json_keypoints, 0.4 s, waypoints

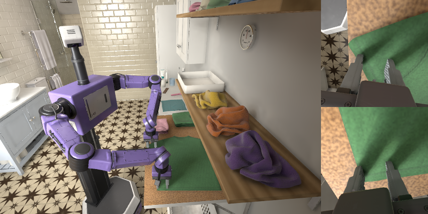R 585 -148 874, 0 0 -100, 93 36 0, 40. L 414 93 875, 0 0 -100, 94 35 1, 40. Base. Camera 815 -671 1647, -35 81 -47, 93 38 -3
{"right": {"points": [584.8, -148.4, 994.5, 557.1, -159.0, 874.4, 613.1, -137.5, 874.5]}, "left": {"points": [413.3, 92.2, 995.1, 441.9, 103.2, 875.2, 385.7, 82.0, 874.9]}, "base": [0.0, 0.0, 0.000]}

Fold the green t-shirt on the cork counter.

{"right": {"points": [585.0, -147.8, 991.1, 557.1, -158.8, 871.1, 613.3, -137.5, 871.1]}, "left": {"points": [413.3, 92.2, 991.7, 441.9, 103.4, 871.9, 385.8, 81.9, 871.6]}}
